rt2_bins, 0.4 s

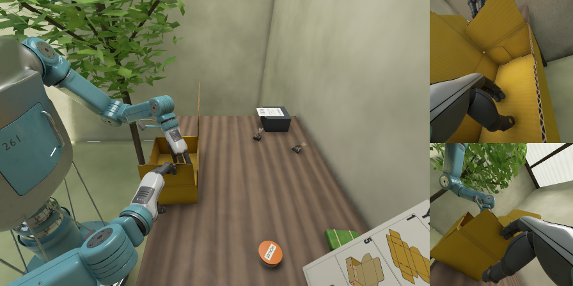R 535 -98 127, 22 61 -76, 12 76 64, 83, tips 15 -2 124, 21 95 126, 4 96 125. L 529 118 17, 1 0 -100, -65 76 0, 43, tips 14 -18 124, 21 -74 125, 4 -77 125. Base. Camera 662 -465 562, 0 80 -60, 100 1 1

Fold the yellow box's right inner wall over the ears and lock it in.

0 139 162 119 122 117 157 33 128 128 128 127 128 127 128 128 128 128 128 128 128 128 128 137 128 128 128 128 128 128 128 128 128 128 128 128
